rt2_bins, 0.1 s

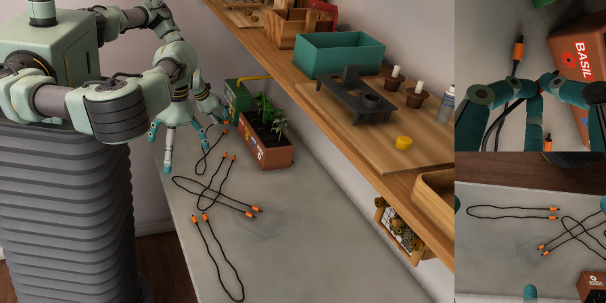R 385 -121 1150, 0 0 -100, 0 100 0, 142, tips 0 -82 147, 71 41 147, -71 41 147. L 430 517 883, 45 30 -84, 70 46 54, 8, tips 0 19 146, 4 1 141, -13 -1 145. Base. Camera 582 -1016 1765, -6 83 -56, 99 12 7

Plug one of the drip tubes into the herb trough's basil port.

0 128 128 128 128 128 128 0 128 128 128 128 128 128 128 128 128 130 128 126 135 118 125 242 128 128 128 128 128 128 128 128 128 128 128 128
